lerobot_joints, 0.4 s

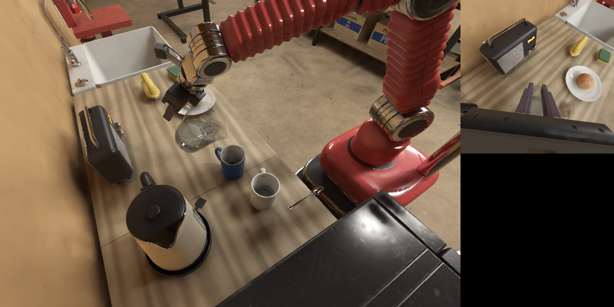R joints 21 21 87 -30 45 52, 646 -343 191, 33 -50 -80, -83 -55 0, 22. Camera 723 177 618, -28 -54 -79, -86 50 -4
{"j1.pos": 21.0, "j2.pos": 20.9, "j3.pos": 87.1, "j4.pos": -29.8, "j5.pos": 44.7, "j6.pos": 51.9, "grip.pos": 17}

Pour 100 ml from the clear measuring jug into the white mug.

{"j1.pos": 21.7, "j2.pos": 21.7, "j3.pos": 86.9, "j4.pos": -30.0, "j5.pos": 45.6, "j6.pos": 53.4, "grip.pos": 1}
